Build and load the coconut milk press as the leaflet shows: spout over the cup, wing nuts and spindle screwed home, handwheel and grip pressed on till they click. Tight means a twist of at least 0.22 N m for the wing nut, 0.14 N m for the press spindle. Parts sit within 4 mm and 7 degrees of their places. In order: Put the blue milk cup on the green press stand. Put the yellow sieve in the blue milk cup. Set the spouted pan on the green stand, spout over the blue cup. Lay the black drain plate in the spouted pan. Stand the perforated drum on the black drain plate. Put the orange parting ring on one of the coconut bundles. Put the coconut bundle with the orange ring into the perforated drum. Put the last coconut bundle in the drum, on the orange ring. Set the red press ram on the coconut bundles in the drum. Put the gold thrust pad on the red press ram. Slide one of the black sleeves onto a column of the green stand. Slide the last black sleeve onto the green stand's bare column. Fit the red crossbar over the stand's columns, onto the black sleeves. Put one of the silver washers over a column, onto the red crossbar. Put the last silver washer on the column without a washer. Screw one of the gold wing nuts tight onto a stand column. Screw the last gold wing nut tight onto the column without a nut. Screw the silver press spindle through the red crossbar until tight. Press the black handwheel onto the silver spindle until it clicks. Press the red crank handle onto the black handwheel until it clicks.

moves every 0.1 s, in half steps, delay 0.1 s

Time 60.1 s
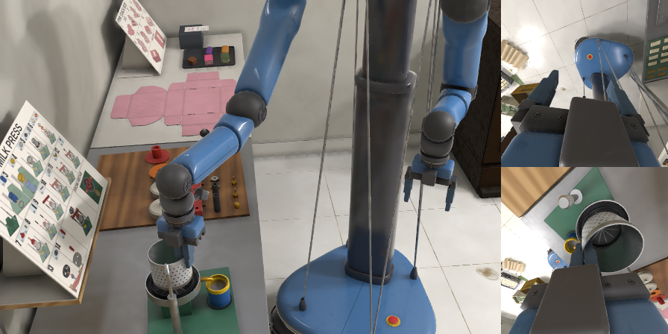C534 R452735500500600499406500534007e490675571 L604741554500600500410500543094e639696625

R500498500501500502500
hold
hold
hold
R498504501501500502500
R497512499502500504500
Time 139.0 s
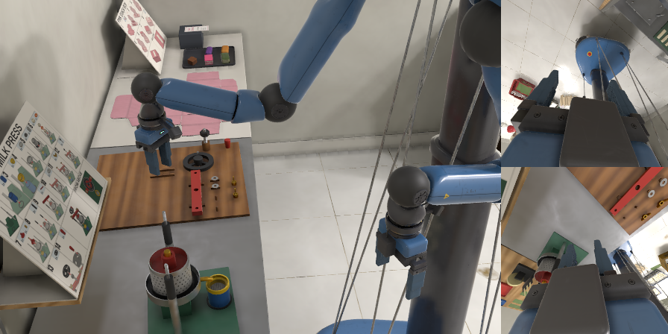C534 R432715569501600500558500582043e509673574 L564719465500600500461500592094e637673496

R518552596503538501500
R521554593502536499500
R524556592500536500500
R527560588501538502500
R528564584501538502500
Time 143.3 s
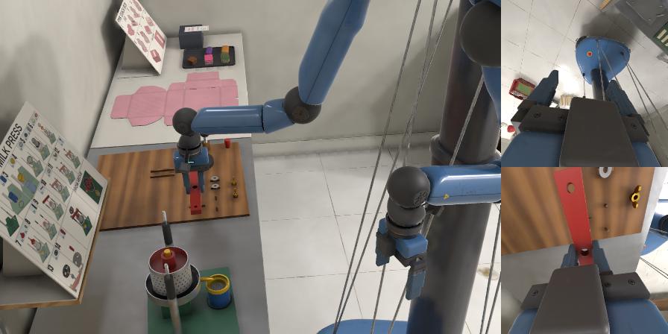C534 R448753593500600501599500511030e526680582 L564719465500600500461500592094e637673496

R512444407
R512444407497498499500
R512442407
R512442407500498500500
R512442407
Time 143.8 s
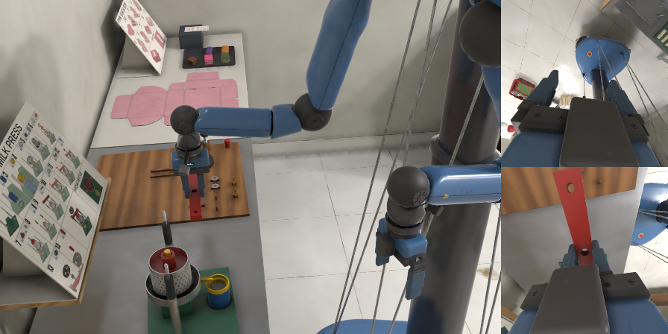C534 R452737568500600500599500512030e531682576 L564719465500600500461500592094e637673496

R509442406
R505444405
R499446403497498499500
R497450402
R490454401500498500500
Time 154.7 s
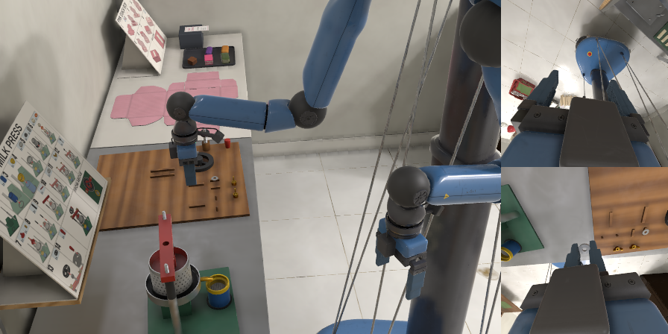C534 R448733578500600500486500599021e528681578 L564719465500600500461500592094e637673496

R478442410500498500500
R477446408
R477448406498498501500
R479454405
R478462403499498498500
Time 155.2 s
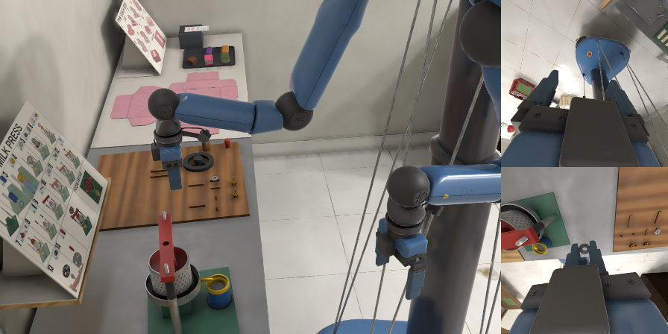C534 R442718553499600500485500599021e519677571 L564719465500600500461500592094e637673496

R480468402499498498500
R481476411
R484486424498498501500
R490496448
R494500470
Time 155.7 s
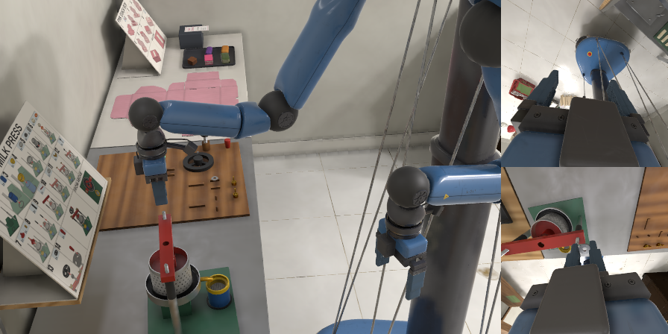C534 R437711529500600500483500599021e509670560 L564719465500600500461500592094e637673496

R497502486
R498500494
hold
hold
R500500500
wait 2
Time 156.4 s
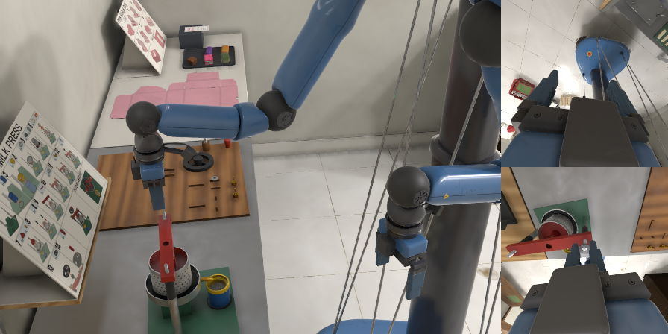C534 R436712526500600500483500599021e508669558 L564719465500600500461500592094e637673496

R507514501
R514528503
R512526502
R504516500
R502514499
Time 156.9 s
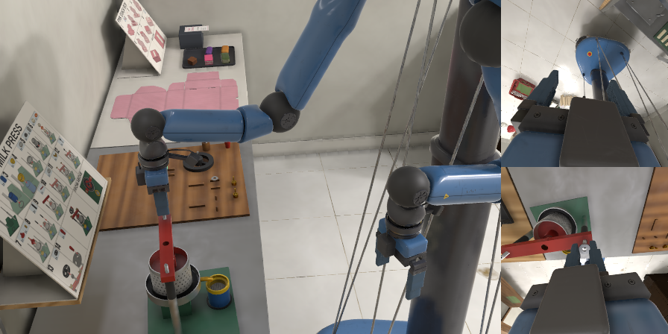C534 R438716526500600500483500599021e510671558 L564719465500600500461500592094e637673496

R500514500
R500516500
R500520500
R501518502
R500510500
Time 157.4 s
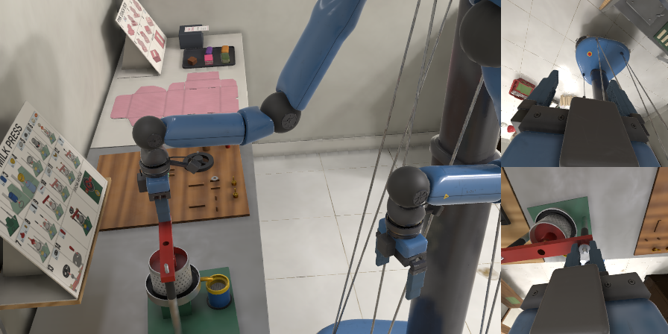C534 R438721526500600500483500599021e511671559 L564719465500600500461500592094e637673496

R500504500
hold
hold
R500500500500500500511
hold
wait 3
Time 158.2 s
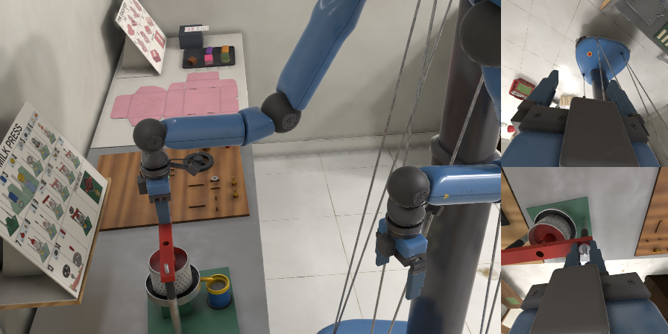C534 R438722526500600500483500599028e511671559 L564719465500600500461500592094e637673496

hold
R500488500
R501472502
R502456516
R507444543
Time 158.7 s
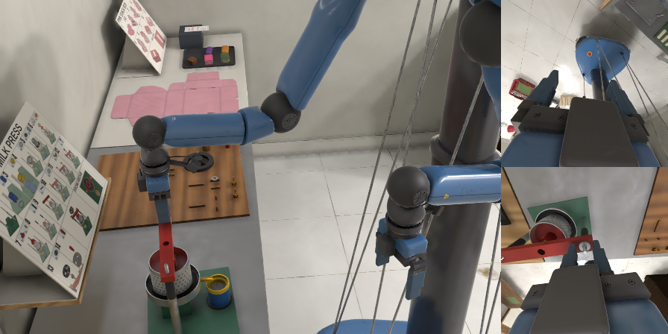C534 R438720526500600500483500599032e511671559 L564719465500600500461500592094e637673496

R512454571
R516482593502502499500
R519508605
R519524605
R517534601500502500500
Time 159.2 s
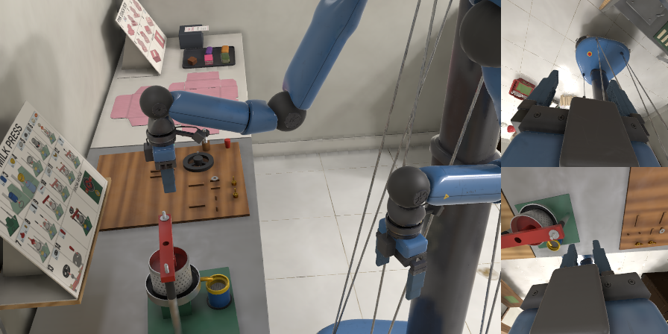C534 R441712546500600500484500599032e515675567 L564719465500600500461500592094e637673496

R517540599
R518546596
R519552594502502499500
R520556591
R519556589
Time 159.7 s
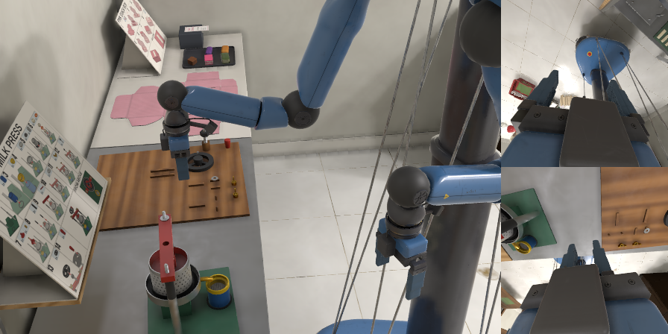C534 R446723573500600500485500599032e524680577 L564719465500600500461500592094e637673496

R518558588500502500500
R518560586
R518560588
R519560589503502501500
R517558590
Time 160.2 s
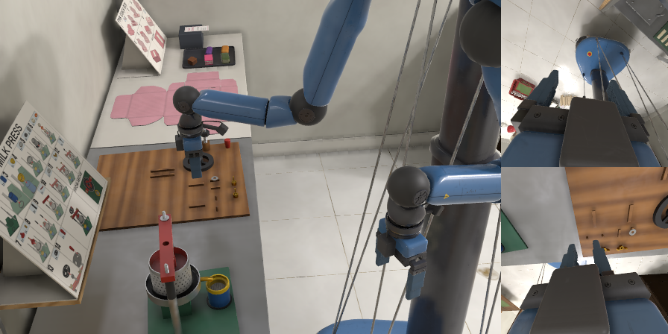C534 R451740598501600499486501599032e529681583 L564719465500600500461500592094e637673496

R517558588
R517556588500502500500
R517556588
R514554583503502501500
R512548573
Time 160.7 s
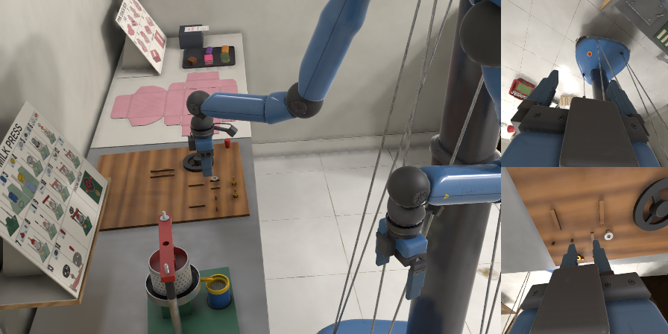C534 R456756622500600499488501599032e527679591 L564719465500600500461500592094e637673496

R512538556
R506526536
R503516518
hold
R498500501
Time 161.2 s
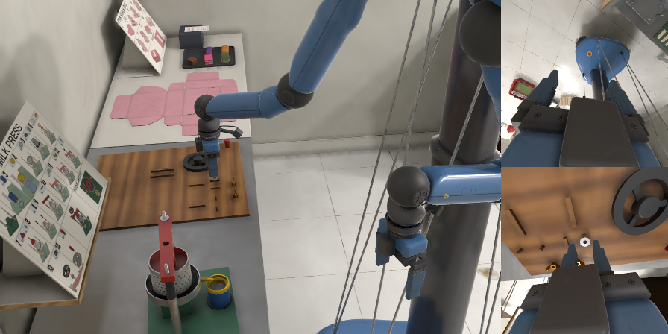C534 R459766636500600500489500599032e522676597 L564719465500600500461500592094e637673496

R498500501
hold
hold
hold
R502518499
R501534497
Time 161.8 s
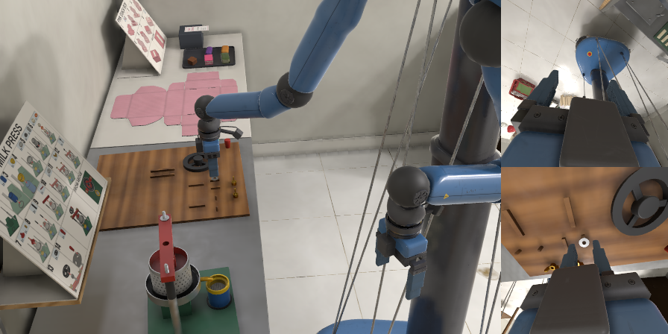C534 R458766636500600500489500599032e522676598 L564719465500600500461500592094e637673496

R501530497
R500516500
R500508500
R500506500
hold
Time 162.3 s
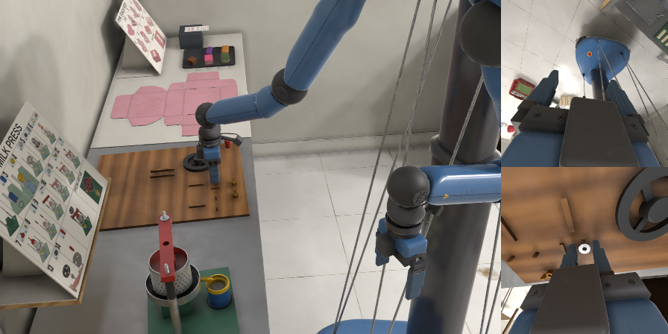C534 R458772636500600500489500599032e518674600 L564719465500600500461500592094e637673496

hold
R500498500500500500468
hold
hold
hold
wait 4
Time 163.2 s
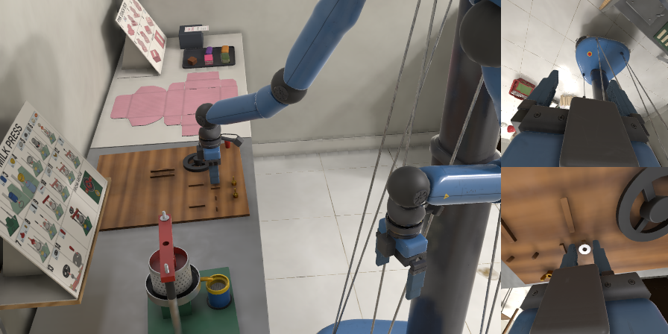C534 R458773636500600500489500599032e518674600 L564719465500600500461500592094e637673496

hold
hold
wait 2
R500484496
R500468485
R499456455
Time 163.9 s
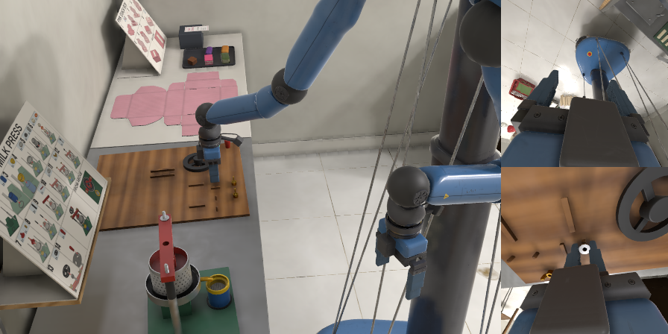C534 R458771635500600500489500599021e519675599 L564719465500600500461500592094e637673496

R496450426
R495448409
R495450403
R494452401497498499500
R494454401
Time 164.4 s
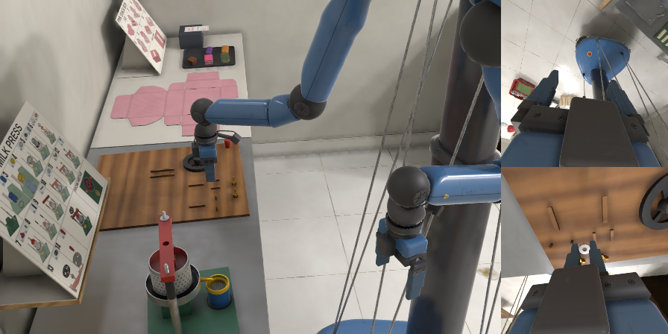C534 R457758616500600501489499599021e530681587 L564719465500600500461500592094e637673496

R495454403
R497454402
R496454400500498500500
R495454398
R496452400
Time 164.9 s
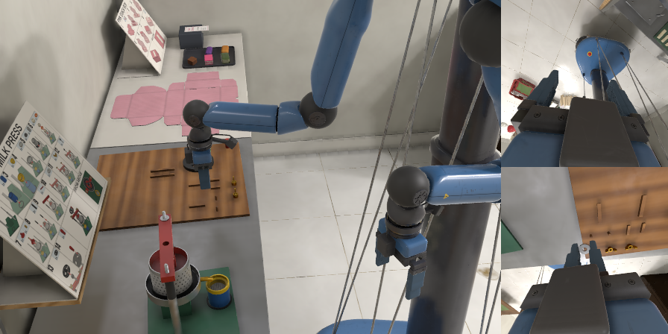C534 R456745589500600501487499599021e536683580 L564719465500600500461500592094e637673496

R498452399
R496454400497498499500
R496454400
R495456398
R493458399
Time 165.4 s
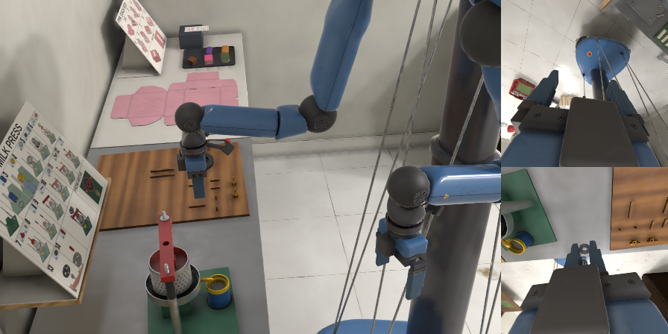C534 R455733562500600500486500599021e534682575 L564719465500600500461500592094e637673496

R491460398
R490464396500498500500
R488466397
R486468396
R484470396497498499500
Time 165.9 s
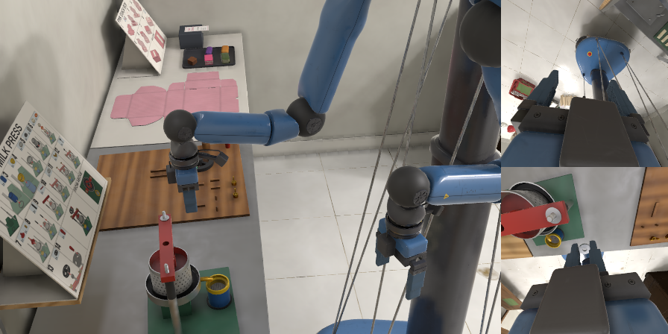C534 R453722534500600501485499599021e525679565 L564719465500600500461500592094e637673496

R482472397
R482474397
R481474395
R481476395
R480480398498498501500
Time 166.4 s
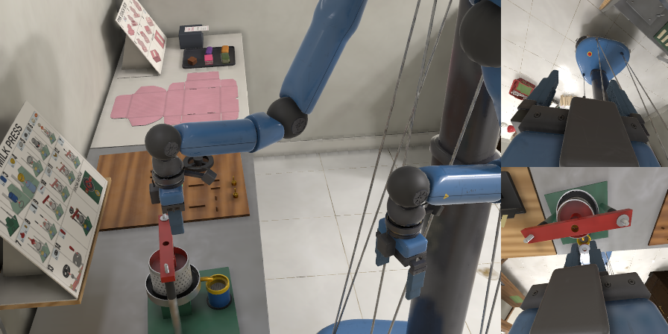C534 R448715506500600500484500599021e513670550 L564719465500600500461500592094e637673496

R482484408
R483488422
R489494446
R493500468
R496502484
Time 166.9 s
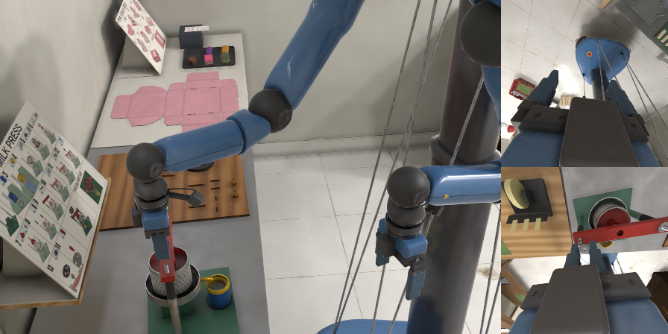C534 R443711483500600500483500599021e504656535 L564719465500600500461500592094e637673496

R498500494
hold
hold
hold
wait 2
R507514501
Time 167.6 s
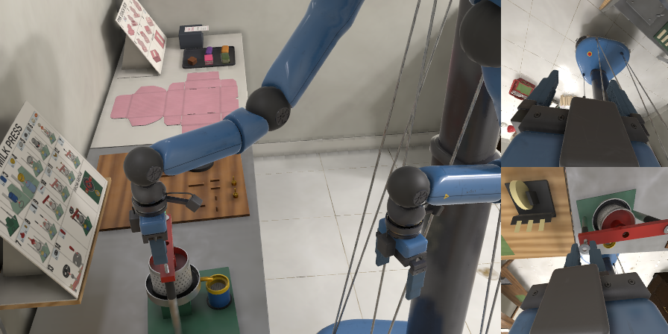C534 R443712480500600500483500599021e503654533 L564719465500600500461500592094e637673496

R514528503
R512526502
R504516500
R501514502
R501514502
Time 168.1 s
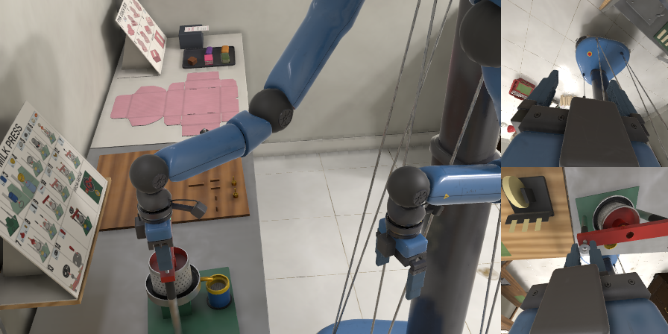C534 R445717481500600500483500599021e505656534 L564719465500600500461500592094e637673496

R500518500
R500520500
R500516500
R500510500
R500504500
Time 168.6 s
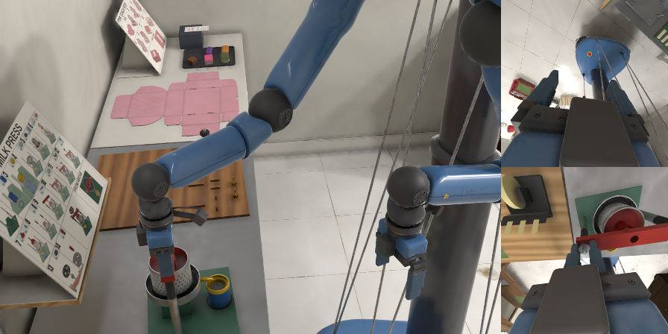C534 R445722481500600500483500599021e504656534 L564719465500600500461500592094e637673496

hold
hold
hold
R500500500500500500511
hold
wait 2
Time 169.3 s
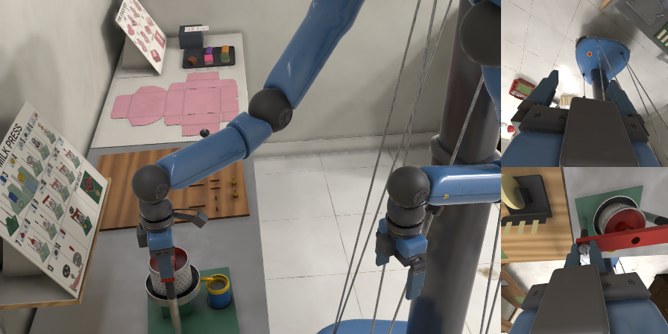C534 R445722481500600500483500599022e504656534 L564719465500600500461500592094e637673496

hold
hold
R501490502
R501472502
R504454516
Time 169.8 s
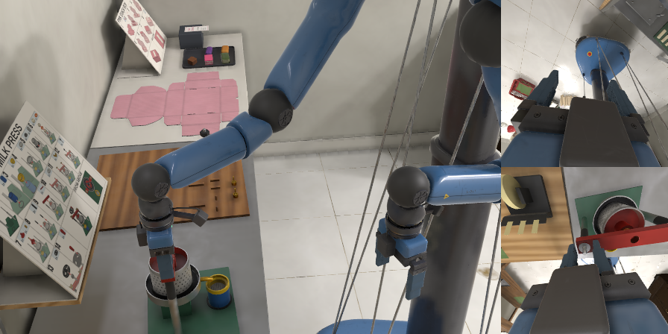C534 R445721481500600500483500599032e504656534 L564719465500600500461500592094e637673496

R511440539
R520448565
R526472589
R529496603502502499503
R532514604
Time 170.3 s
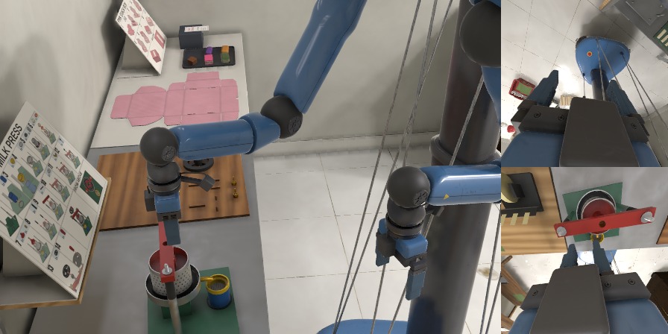C534 R449709497500600499484501599032e510665543 L564719465500600500461500592094e637673496

R531524602502500499506
R529532598502502499500
R529536598502502499504
R529538598
R529540596500502500504
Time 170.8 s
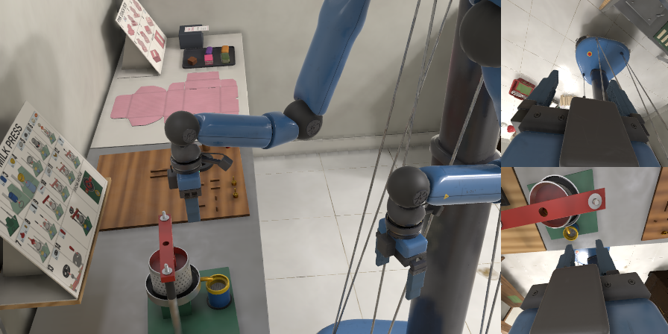C534 R457717524500600500485500599042e524678560 L564719465500600500461500592094e637673496

R528544595
R527548593502502499503
R525548593
R524550592
R524552590500502500500
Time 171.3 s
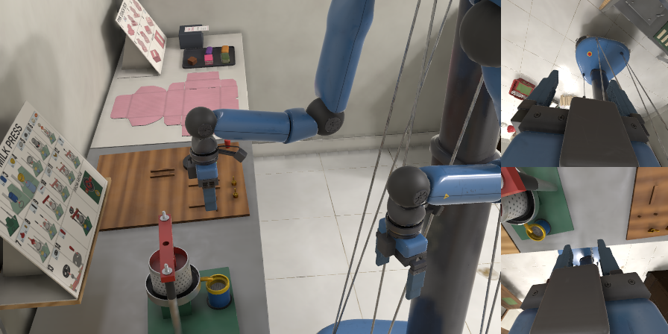C534 R465730550500600500486500599049e539683573 L564719465500600500461500592094e637673496

R522552590
R521550593
R519550594503502501500
R517548595
R515546595
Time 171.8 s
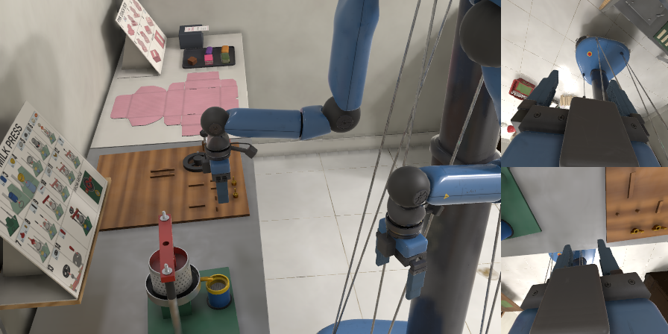C534 R470744576500600500488500599049e549685578 L564719465500600500461500592094e637673496

R515546595500502500500
R515546595
R513546594
R510542589503502501500
R508538579
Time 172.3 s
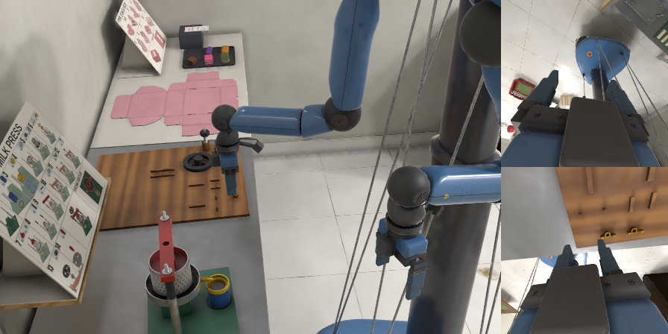C534 R474757601500600499489501599049e550685579 L564719465500600500461500592094e637673496

R505532561
R503524540
R502514521
R501504508
R501500502
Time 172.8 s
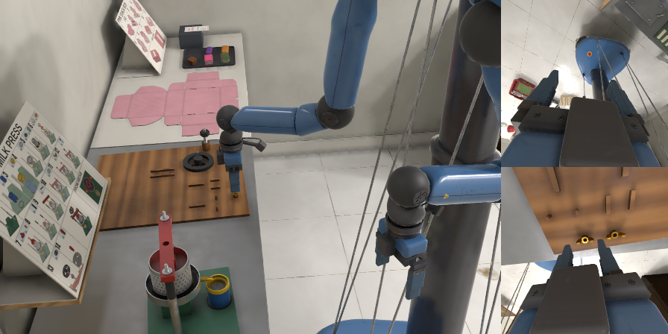C534 R476764613500600499490501599049e546684582 L564719465500600500461500592094e637673496

hold
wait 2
R500520500
R500538500500502500500
R500534500
R500524500
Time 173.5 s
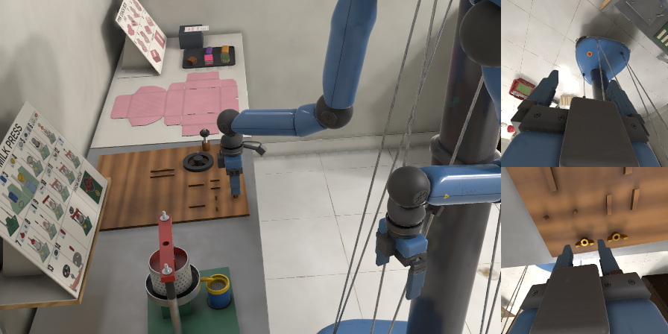C534 R476768613500600500490500600049e545684582 L564719465500600500461500592094e637673496

R498514501
R500508500
R500504500
R500504500
hold
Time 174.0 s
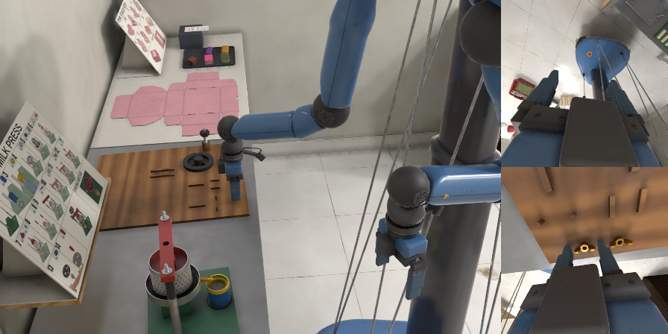C534 R476772613500600500491500600049e544684583 L564719465500600500461500592094e637673496

hold
R502498499500500500479
hold
R500500500
hold
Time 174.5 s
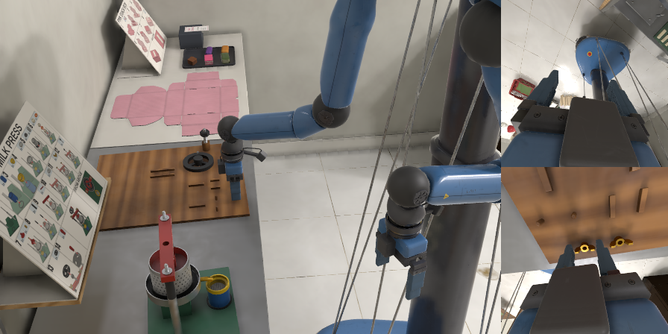C534 R476772613500600500491500600039e544684583 L564719465500600500461500592094e637673496

hold
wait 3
R500484494
R498468484500498500500
R490456461500494500500
R486448434500488500500
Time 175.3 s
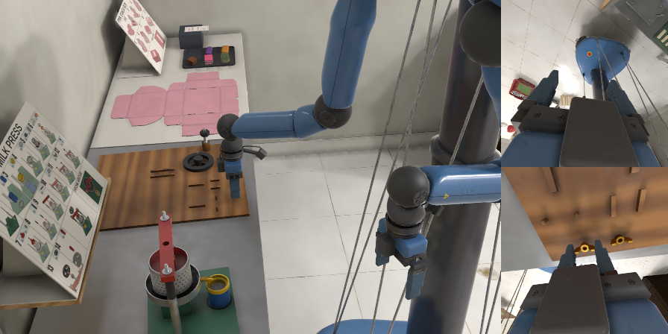C534 R476769612500600500490500600038e545684582 L564719465500600500461500592094e637673496

R484446418500486500500
R482446412500484500500
R481448411499484498500
R480450409497484499500
R480450409497484499500
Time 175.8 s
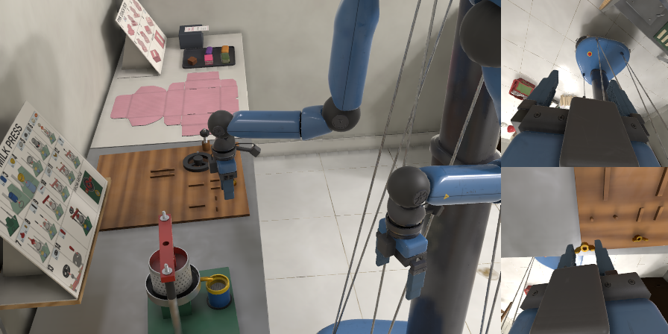C534 R471754590500600501477499597038e550685579 L564719465500600500461500592094e637673496

R480450409498484501500
R477450408498484501500
R479450407499484498500
R479450407499484498500
R479450407498484501500
